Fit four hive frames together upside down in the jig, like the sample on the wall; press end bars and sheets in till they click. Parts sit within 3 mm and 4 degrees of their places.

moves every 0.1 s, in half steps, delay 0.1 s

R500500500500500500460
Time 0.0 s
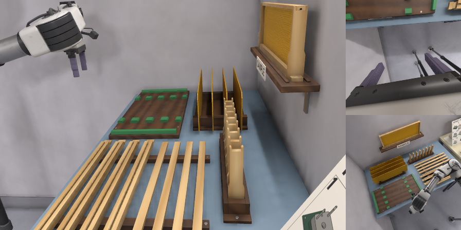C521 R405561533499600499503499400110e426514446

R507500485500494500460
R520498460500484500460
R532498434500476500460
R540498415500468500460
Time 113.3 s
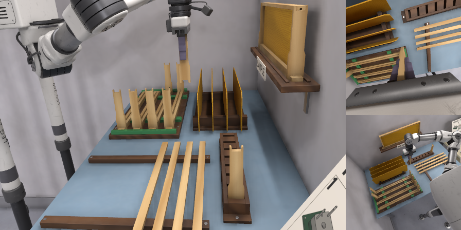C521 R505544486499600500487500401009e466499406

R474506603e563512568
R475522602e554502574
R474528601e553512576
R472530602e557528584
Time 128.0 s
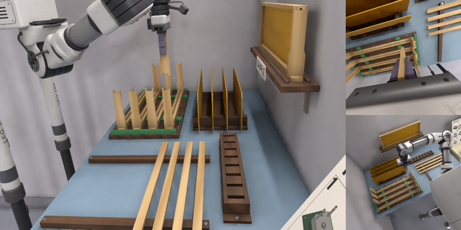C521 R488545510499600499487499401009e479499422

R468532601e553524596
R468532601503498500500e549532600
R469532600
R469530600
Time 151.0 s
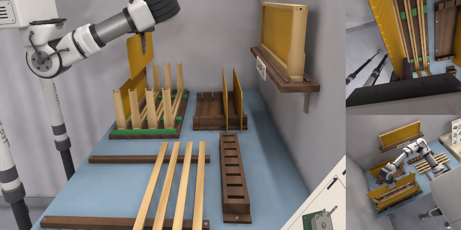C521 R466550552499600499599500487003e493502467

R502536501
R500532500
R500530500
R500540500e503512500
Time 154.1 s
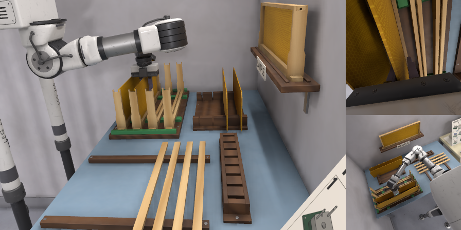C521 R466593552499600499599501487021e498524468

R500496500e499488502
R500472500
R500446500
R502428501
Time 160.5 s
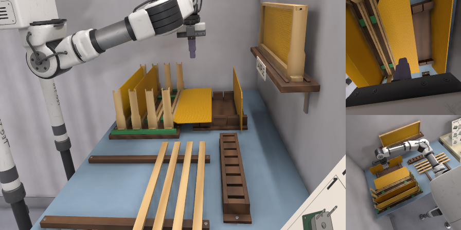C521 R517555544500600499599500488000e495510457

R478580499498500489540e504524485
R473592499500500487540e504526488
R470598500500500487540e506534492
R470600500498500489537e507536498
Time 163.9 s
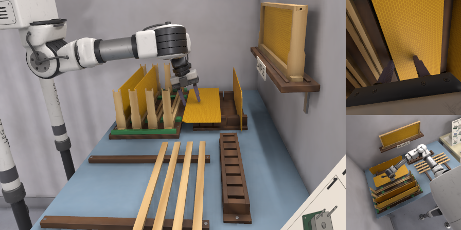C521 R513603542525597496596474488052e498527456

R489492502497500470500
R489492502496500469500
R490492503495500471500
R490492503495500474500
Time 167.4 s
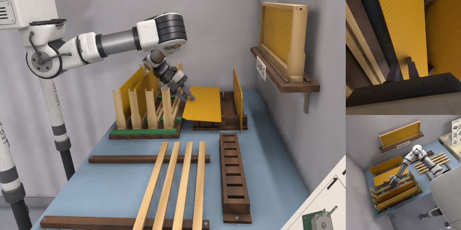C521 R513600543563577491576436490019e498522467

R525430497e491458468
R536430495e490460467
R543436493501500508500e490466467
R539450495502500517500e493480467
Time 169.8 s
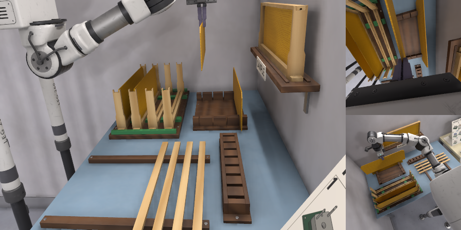C521 R525526542499600499599501487002e490496464

R392504523e493488482
R390506522e493488490
R390506522e494488495
R392506523e493488502
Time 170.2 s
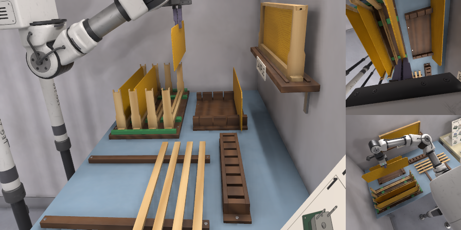C521 R501526547499600499599500487002e488493461

R397508522e502502511
R425520516e513526515
R458528508
R482522504
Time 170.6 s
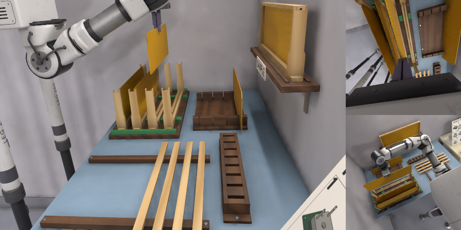C521 R483529550500600499599500487002e489493463

hold
hold
hold
hold
hold
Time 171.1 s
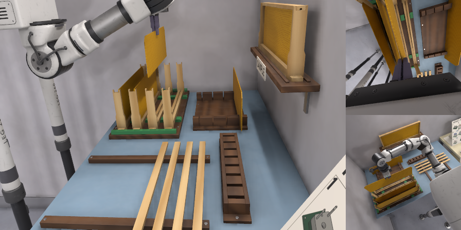C521 R481531550499600499599501487002e490495463

R500516500500498500500
R500534500
R500540500
R500536500
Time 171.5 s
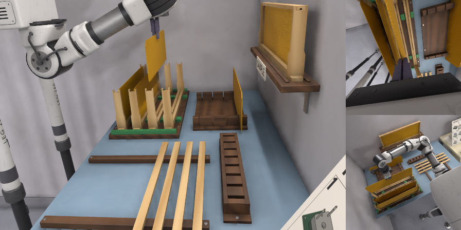C521 R481536550499600499599501488002e491497463

R498530499
R500530500
R500540500e505514496
R500554500e506518495
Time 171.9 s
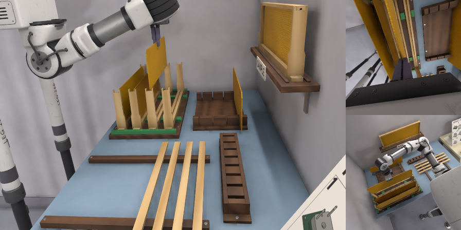C521 R481543550499600499599501488002e492501462

R500570500e511530496
R500582500e512538497
R500586500e512540497
R500580500e510534497
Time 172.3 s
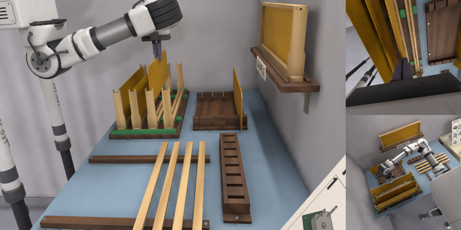C521 R481560550499600499599501488002e494507462

R497566500
R498552499
R500536500
R500524500
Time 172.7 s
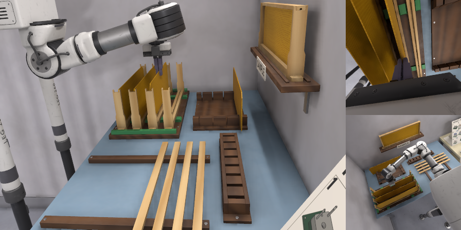C521 R481574550499600499599501488002e496514461

R500520500
R500520500
R500522500
R500530500
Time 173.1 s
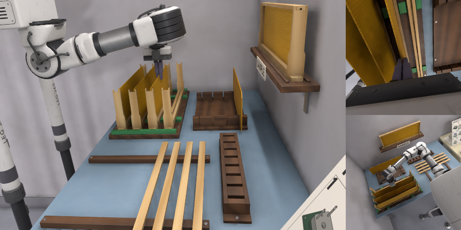C521 R481577550499600499599501488002e497516461

R500532500
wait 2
R500518500e500502500
R500506500499500502519e500496497
R500504500e500498500
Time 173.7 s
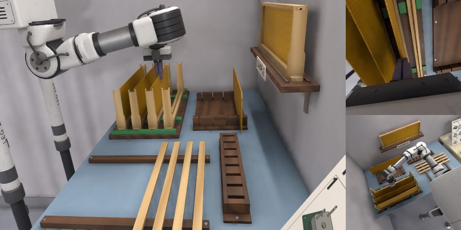C521 R481577550500600499599500488002e497516461

hold
hold
hold
hold
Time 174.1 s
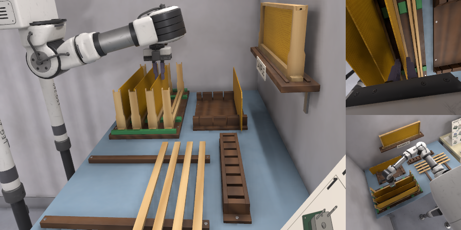C521 R481577550499600499599501488021e497516461

R500494500
R500472500
R500446500
R502426501e491462498
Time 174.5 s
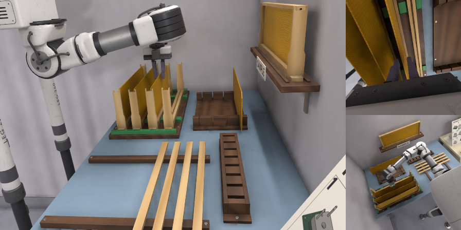C521 R481575550499600498599501488021e496515462

R504418501e488456499
R518420499
R540434497
R569472495
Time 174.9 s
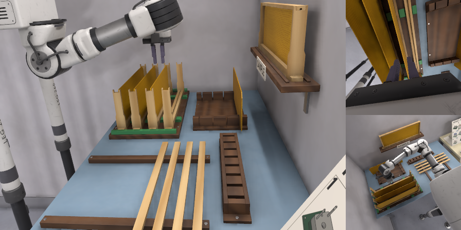C521 R483558550499600499599501488021e494507461

R596508493e503512492
R609526492e505520494
R609528492501500498500e507526500
R609528492501500498500e508526506
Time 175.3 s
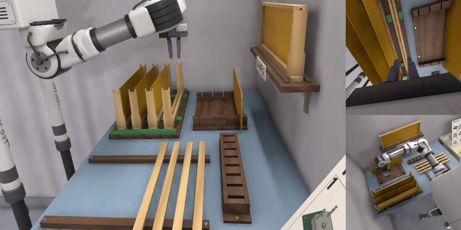C521 R502556549498600499599502488021e495509460

R609528492e506520512
R609530492e506520522
R609528492e505524526
R609528492e505524536
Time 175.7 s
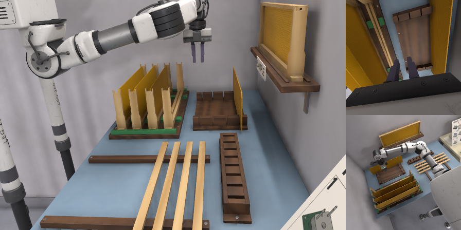C521 R525562548498600499599502488021e496514463

R608528494e504522548
R608528494e501522558
R602528495e498524572
R579532495e496522562
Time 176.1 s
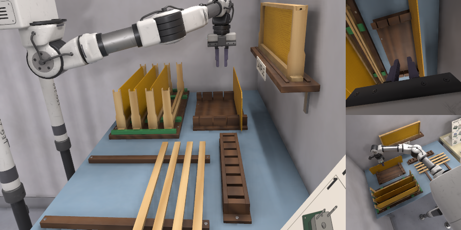C521 R549568547497600500599503488021e497519474

R551534499e495518546
R526520499
hold
R502500501
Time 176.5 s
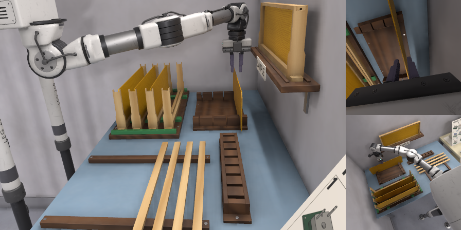C521 R561574546498600500599502488021e496523484

hold
hold
R497524500
R497550500
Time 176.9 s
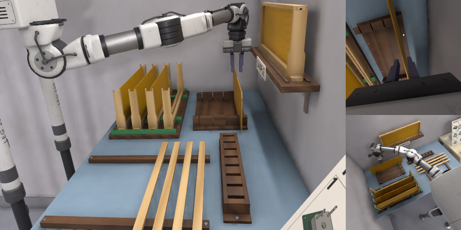C521 R561574546498600500599502488021e496523484

R500576500
R500588500
R499578502
R500556500e501522496
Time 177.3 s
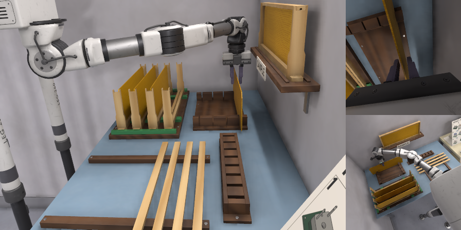C521 R561589546498600500599502488021e497531483

R498534499
R500518500
R500508500
R500504500
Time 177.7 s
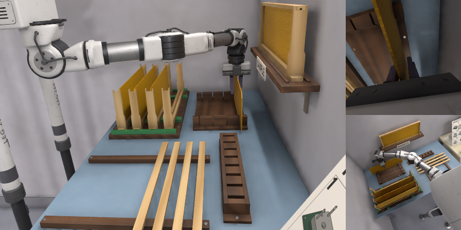C521 R561598546498600500599502488021e497535483

R500502500500502500479
hold
hold
hold
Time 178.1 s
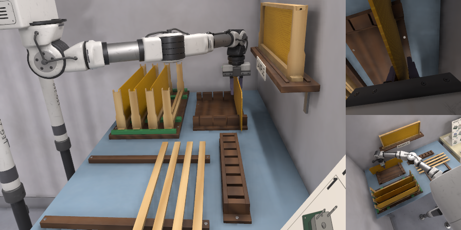C521 R561598546498600500599502487021e497535483

hold
hold
R500494500
R500472500
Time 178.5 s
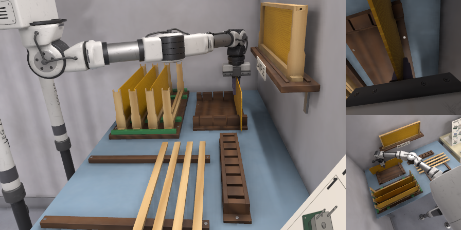C521 R561598546498600500599502487003e497535483

R500448500
R498426499500500500500
R492416501
R468418506e500450477
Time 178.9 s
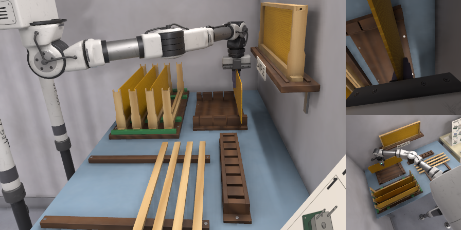C521 R561588546498600500599502487003e497530482

R443424512
R422434516
R411442518
R408446518e497466468
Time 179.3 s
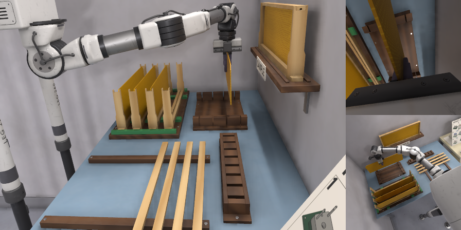C521 R549572548499600500599501487003e497521475

R407448520e496464479
R409446521e494466485
R409446521e493468490
R408446518e492468494
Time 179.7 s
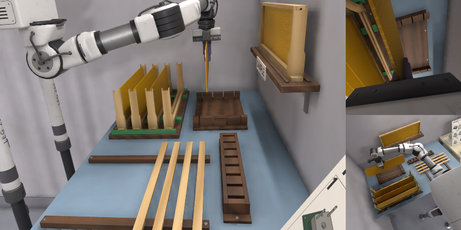C521 R530560552499600500599501487003e496513469

R408446518e491468498
R407454520e491468506
R407464520
R422482516
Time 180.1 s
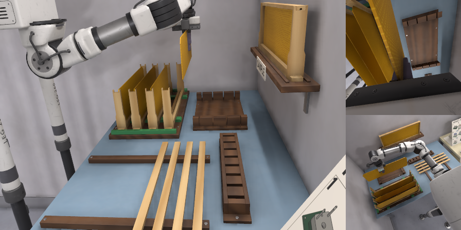C521 R510549556499600500599501487003e494506468

R446498512
R472504507
R490502503
hold
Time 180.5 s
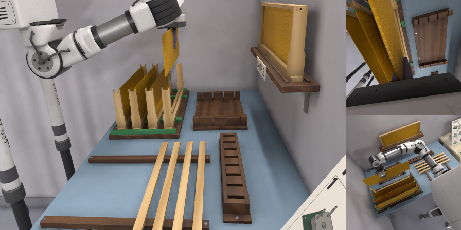C521 R497547558499600499599501487003e494505469

R500500500
R500504500
R499518502
R499532502e503510500
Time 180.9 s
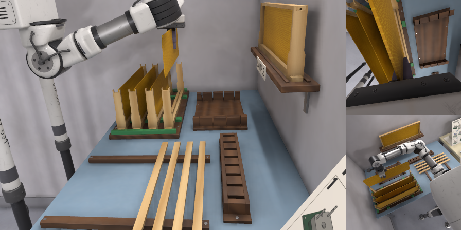C521 R497548558499600500599501487003e494505469

R499536502e502508497
R500534500
R500532500
R500532500
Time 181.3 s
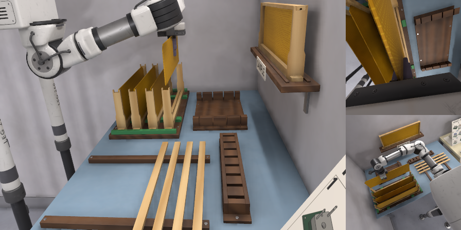C521 R497556558499600499599501487003e495508469

R498540499
R500554497
R500572500e508534496
R500584500e507534500
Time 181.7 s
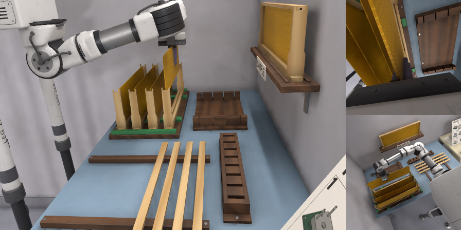C521 R497566558499600500599501487003e496513468

R500584500e507538500
R500578500e506538502
R500566500e504532501
R500554500e503526502
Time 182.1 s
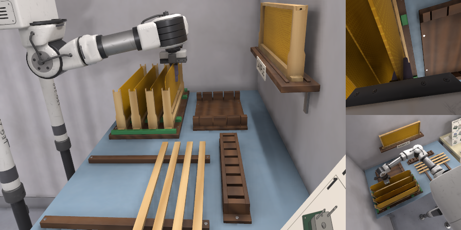C521 R497584558499600499599501487003e498521468

R498536499
R498524499
R500520500
R500520500
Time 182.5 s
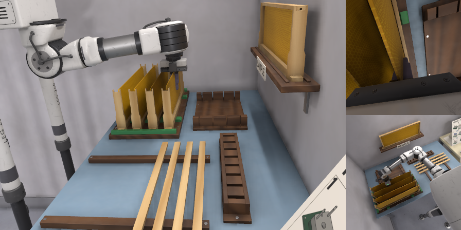C521 R497592558499600499599501487003e498526468

R500520500
R500526500
R500528500
hold
